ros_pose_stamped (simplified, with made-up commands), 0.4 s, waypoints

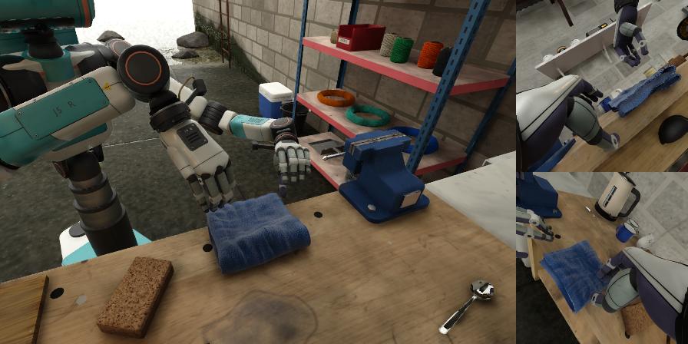R 651 -40 252, 2 10 -99, 99 -17 0, 30, tips 15 25 122, 21 70 123, 4 70 123, -12 71 119, -28 72 108. L 711 122 187, 46 -69 -56, -31 46 -83, 77, tips 15 -1 122, 21 -94 122, 4 -94 123, -13 -94 120, -28 -94 103. Camera 914 -318 566, -44 69 -58, 84 55 2
right_pose: {position: {x: 0.6508, y: -0.0404, z: 0.2524}, orientation: {x: -0.764, y: -0.643, z: -0.039, w: 0.034}}
right_gripper: {position: 0.0298}
right_thumb: {thumb_x: 0.0153, thumb_y: 0.0255, thumb_z: 0.1222}
right_index: {index_x: 0.0214, index_y: 0.0702, index_z: 0.1226}
right_middle: {middle_x: 0.0041, middle_y: 0.0704, middle_z: 0.1230}
right_ring: {ring_x: -0.0122, ring_y: 0.0710, ring_z: 0.1190}
right_little: {little_x: -0.0277, little_y: 0.0722, little_z: 0.1079}
left_pose: {position: {x: 0.7106, y: 0.1219, z: 0.1869}, orientation: {x: -0.258, y: 0.845, z: -0.449, w: 0.136}}
left_gripper: {position: 0.0773}
left_thumb: {thumb_x: 0.0147, thumb_y: -0.0013, thumb_z: 0.1219}
left_index: {index_x: 0.0211, index_y: -0.0937, index_z: 0.1219}
left_middle: {middle_x: 0.0038, middle_y: -0.0936, middle_z: 0.1229}
left_ring: {ring_x: -0.0127, ring_y: -0.0941, ring_z: 0.1196}
left_little: {little_x: -0.0279, little_y: -0.0935, little_z: 0.1025}

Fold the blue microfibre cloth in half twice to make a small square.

right_pose: {position: {x: 0.6516, y: -0.0405, z: 0.2513}, orientation: {x: -0.764, y: -0.643, z: -0.038, w: 0.034}}
right_gripper: {position: 0.0299}
right_thumb: {thumb_x: 0.0148, thumb_y: 0.0241, thumb_z: 0.1214}
right_middle: {middle_x: 0.0040, middle_y: 0.0706, middle_z: 0.1230}
right_ring: {ring_x: -0.0121, ring_y: 0.0710, ring_z: 0.1190}
right_little: {little_x: -0.0276, little_y: 0.0721, little_z: 0.1080}
left_pose: {position: {x: 0.7044, y: 0.0958, z: 0.1783}, orientation: {x: -0.299, y: 0.826, z: -0.450, w: 0.160}}
left_gripper: {position: 0.0520}
left_thumb: {thumb_x: 0.0148, thumb_y: -0.0144, thumb_z: 0.1219}
left_index: {index_x: 0.0211, index_y: -0.0817, index_z: 0.1228}
left_middle: {middle_x: 0.0038, middle_y: -0.0828, middle_z: 0.1229}
left_ring: {ring_x: -0.0127, ring_y: -0.0850, ring_z: 0.1196}
left_little: {little_x: -0.0280, little_y: -0.0838, little_z: 0.1062}
